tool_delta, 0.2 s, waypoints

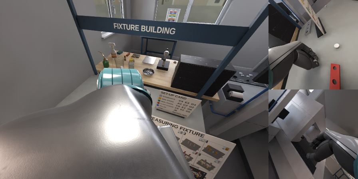R 522 286 -270, 56 83 9, 81 -56 14, 26, tips 15 26 125, 24 67 125, 6 67 126. L 113 716 572, 0 100 -1, -100 0 3, 8, tips 15 -34 125, 24 -55 126, 7 -59 126. Base. Head 80 46. Camera 734, 0 71 70, 100 0 0

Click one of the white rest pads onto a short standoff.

R500500500500500499501t500500500i500500500m500500500 L501506479500500499492t500492498i499502499m500505498 B500500500 E499500
